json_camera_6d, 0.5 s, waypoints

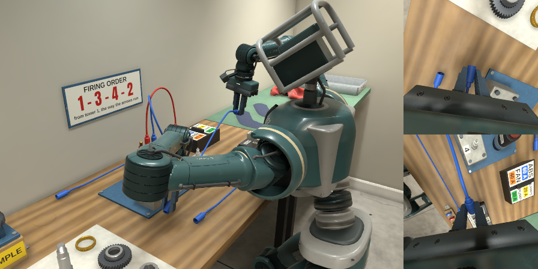R 136 -89 1244, -9 89 45, -71 -37 60, 17. L -96 206 973, -14 96 23, -91 -21 36, 18. Base. Camera 1466, -1 -92 -39
{"right": {"position": [0.136, -0.089, 1.244], "rotation": [-0.702, 0.264, -0.661, -0.707, -0.374, 0.600], "gripper": 0.017}, "left": {"position": [-0.096, 0.206, 0.973], "rotation": [-0.395, 0.157, -0.905, -0.909, -0.212, 0.360], "gripper": 0.018}, "base": [0.000, 0.000, 0.000]}

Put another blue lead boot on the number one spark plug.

{"right": {"position": [0.086, -0.097, 1.227], "rotation": [-0.725, -0.103, -0.681, -0.578, -0.447, 0.683], "gripper": 0.000}, "left": {"position": [-0.127, 0.177, 0.973], "rotation": [-0.322, 0.487, -0.812, -0.946, -0.194, 0.258], "gripper": 0.000}, "base": [0.000, 0.000, 0.000]}
